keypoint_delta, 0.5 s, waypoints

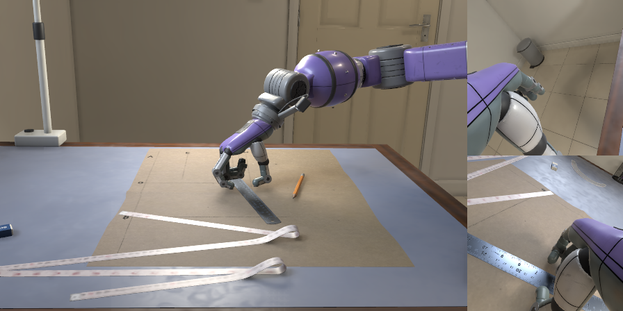R 24 332 906, 6 98 -20, -96 0 -29, 22, tips 17 21 106, 17 72 107, 6 43 74, -10 40 66. L 375 111 467, 0 100 0, 68 0 73, 96, tips 15 12 123, 21 -106 124, 4 -106 125, -13 -107 122. Camera 334, 0 28 96, 100 -1 0

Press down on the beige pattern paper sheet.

R520425500t500500500i501500501m500500500r500499500 L500500500
